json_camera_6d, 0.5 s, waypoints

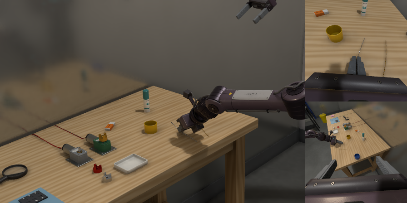R 394 -349 2117, -69 71 -11, -43 -29 85, 110. L 110 103 1924, -40 40 82, 81 -27 52, 2. Camera 1712, -6 -92 -39
{"right": {"position": [0.394, -0.349, 2.117], "rotation": [-0.575, -0.642, -0.508, -0.432, -0.289, 0.855], "gripper": 0.110}, "left": {"position": [0.110, 0.103, 1.924], "rotation": [-0.429, -0.878, 0.213, 0.808, -0.269, 0.524], "gripper": 0.002}}

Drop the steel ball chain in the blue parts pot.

{"right": {"position": [0.395, -0.349, 2.117], "rotation": [-0.574, -0.642, -0.509, -0.432, -0.291, 0.854], "gripper": 0.110}, "left": {"position": [0.103, 0.005, 1.883], "rotation": [-0.428, -0.879, 0.212, 0.808, -0.268, 0.524], "gripper": 0.006}}
